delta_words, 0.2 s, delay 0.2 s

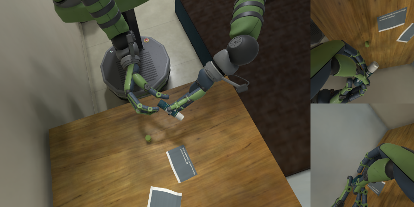R -33 478 195, 80 23 -56, -59 6 -81, 35, tips 15 16 147, 23 66 144, 6 66 144. L 3 485 173, -83 -1 -55, 11 -98 -16, 20, tips 15 -26 147, 24 -61 144, 6 -61 145. Camera 720, -9 93 37, 100 10 0

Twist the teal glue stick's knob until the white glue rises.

R up 1 near 1 tipaway 43 cw 13 tipright 30 close 1t500500500i500500500m500500500 L right 0 close 15t502470497i496522491m500512495
